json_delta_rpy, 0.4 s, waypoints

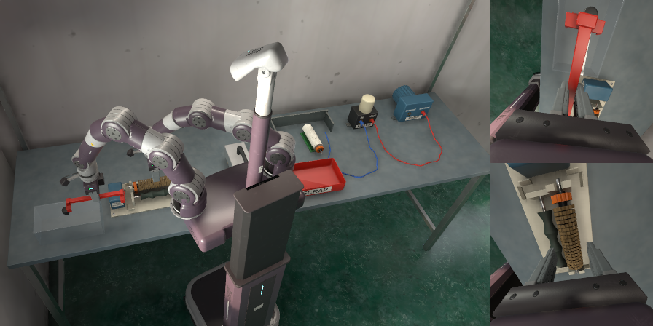R 401 194 966, 0 0 -100, 97 -25 0, 58. L 336 459 1038, 1 1 -100, 97 -25 0, 15. Base. Camera -791 550 2411, 55 -38 -75, -50 -86 7

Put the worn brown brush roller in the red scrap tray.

{"right": {"position": {"x": -4.3, "y": -0.6, "z": -56.2}, "rotation": {"roll": 0.2, "pitch": -0.1, "yaw": 0.0}}, "left": {"position": {"x": 0.0, "y": 0.4, "z": -0.2}, "rotation": {"roll": -0.1, "pitch": 0.0, "yaw": 0.0}, "grip": 0.00}, "base": {"forward": -0.1, "left": 0.0, "turn_left": 0.0}}
